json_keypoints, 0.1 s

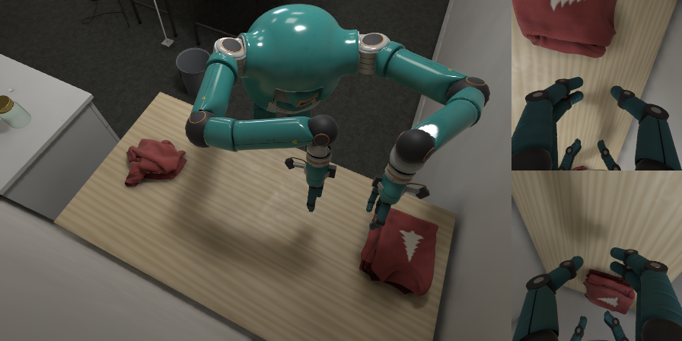R 564 -10 181, 34 5 -94, -88 36 -30, 39, tips 0 -29 146, 12 27 147, -12 27 147. L 628 138 204, 36 -10 -93, 85 -37 37, 40, tips 0 29 146, 12 -28 147, -12 -27 147. Base. Camera 847 -196 950, -44 3 -90, 6 100 1
{"right": {"points": [522.7, -15.5, 293.4, 589.7, -20.7, 189.7, 537.8, 0.7, 171.8], "thumb": [0.0, -28.6, 146.0], "index": [11.5, 27.5, 146.9], "middle": [-11.5, 27.5, 146.8]}, "left": {"points": [585.6, 150.9, 315.6, 653.9, 127.3, 215.2, 602.9, 149.3, 193.1], "thumb": [0.0, 29.3, 145.5], "index": [11.5, -27.5, 146.8], "middle": [-11.5, -27.5, 146.8]}, "base": [0.0, 0.0, 0.000]}

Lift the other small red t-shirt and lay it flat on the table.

{"right": {"points": [521.6, -16.0, 294.0, 588.8, -21.3, 190.4, 536.7, 0.2, 172.4], "thumb": [0.0, -27.9, 146.0], "index": [11.5, 27.2, 146.9], "middle": [-11.5, 26.8, 146.8]}, "left": {"points": [584.2, 150.5, 316.4, 652.8, 126.9, 216.2, 601.7, 149.0, 194.0], "thumb": [0.0, 29.0, 145.5], "index": [11.5, -27.3, 146.7], "middle": [-11.5, -26.8, 146.7]}, "base": [-11.5, -31.0, -0.079]}
